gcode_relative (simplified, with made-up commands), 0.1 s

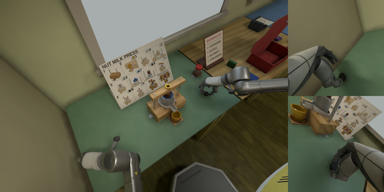R 546 -243 23, 0 -1 -100, 84 54 0, 26, tips 14 25 134, 26 67 135, 7 68 135, -11 44 72. L 494 509 68, 23 15 -96, -43 -87 -24, 59, tips 12 -13 134, 26 -88 136, 7 -89 136, -11 -43 71. Base. Camera 238 307 789, 53 -20 -83, -46 -89 -7

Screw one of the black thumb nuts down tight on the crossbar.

T1 G91 G1 X0.0 Y0.0 Z0.0 A0.0 B0.0 C0.0 S9.3
T1 M100 (thumb) 0.4 6.7 -1.4
T1 M100 (middle) 0.0 -3.0 -1.3
T2 G91 G1 X0.0 Y0.0 Z0.0 A0.0 B0.0 C0.0 S58.8
